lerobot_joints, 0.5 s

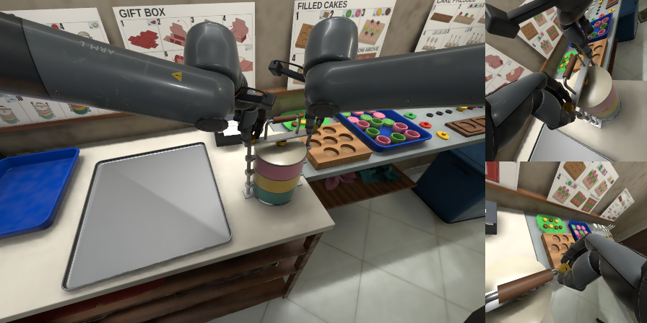R joints 122 83 -111 129 77 -82 106, 547 -235 222, 0 0 -100, 77 -64 0, 19, tips 16 29 123, 25 65 124, 6 65 125, -14 42 57. L joints 124 53 -102 119 85 -46 65, 517 -75 222, 1 1 -100, -82 57 0, 18, tips 19 -29 123, 25 -63 125, 6 -64 124, -13 -42 57. Torso joints 571. Base. Head -7 43. Camera 132 -10 511, 72 -9 -69, -12 -99 0
{"right_j1.pos": 122.0, "right_j2.pos": 83.4, "right_j3.pos": -110.9, "right_j4.pos": 129.0, "right_j5.pos": 77.0, "right_j6.pos": -82.2, "right_j7.pos": 106.4, "right_grip.pos": 20, "right_thumb_x.pos": 16.0, "right_thumb_y.pos": 29.0, "right_thumb_z.pos": 123.3, "right_index_x.pos": 25.1, "right_index_y.pos": 64.6, "right_index_z.pos": 124.1, "right_middle_x.pos": 5.6, "right_middle_y.pos": 64.5, "right_middle_z.pos": 124.7, "right_ring_x.pos": -13.5, "right_ring_y.pos": 42.4, "right_ring_z.pos": 56.5, "left_j1.pos": 123.8, "left_j2.pos": 52.5, "left_j3.pos": -101.6, "left_j4.pos": 119.2, "left_j5.pos": 84.8, "left_j6.pos": -46.0, "left_j7.pos": 64.8, "left_grip.pos": 19, "left_thumb_x.pos": 18.6, "left_thumb_y.pos": -29.0, "left_thumb_z.pos": 123.1, "left_index_x.pos": 25.0, "left_index_y.pos": -63.4, "left_index_z.pos": 124.6, "left_middle_x.pos": 5.6, "left_middle_y.pos": -64.3, "left_middle_z.pos": 124.1, "left_ring_x.pos": -13.5, "left_ring_y.pos": -42.1, "left_ring_z.pos": 57.2, "t1.pos": 571.4, "forward.pos": 0.0, "left.pos": 0.0, "turn_left.pos": 0.0, "pan.pos": -7.0, "tilt.pos": 43.5}

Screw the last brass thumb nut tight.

{"right_j1.pos": 121.9, "right_j2.pos": 80.5, "right_j3.pos": -110.3, "right_j4.pos": 127.3, "right_j5.pos": 79.2, "right_j6.pos": -86.3, "right_j7.pos": 112.2, "right_grip.pos": 4, "right_thumb_x.pos": 19.8, "right_thumb_y.pos": 41.8, "right_thumb_z.pos": 120.3, "right_index_x.pos": 25.1, "right_index_y.pos": 60.6, "right_index_z.pos": 123.2, "right_middle_x.pos": 5.6, "right_middle_y.pos": 57.3, "right_middle_z.pos": 122.3, "right_ring_x.pos": -13.4, "right_ring_y.pos": 43.4, "right_ring_z.pos": 56.1, "left_j1.pos": 123.3, "left_j2.pos": 53.0, "left_j3.pos": -101.1, "left_j4.pos": 119.0, "left_j5.pos": 85.7, "left_j6.pos": -45.2, "left_j7.pos": 61.9, "left_grip.pos": 4, "left_thumb_x.pos": 17.1, "left_thumb_y.pos": -45.0, "left_thumb_z.pos": 117.9, "left_index_x.pos": 24.0, "left_index_y.pos": -54.7, "left_index_z.pos": 121.5, "left_middle_x.pos": 5.6, "left_middle_y.pos": -58.4, "left_middle_z.pos": 121.8, "left_ring_x.pos": -13.4, "left_ring_y.pos": -42.4, "left_ring_z.pos": 56.8, "t1.pos": 571.6, "forward.pos": 0.0, "left.pos": 0.0, "turn_left.pos": 0.0, "pan.pos": -7.0, "tilt.pos": 43.5}
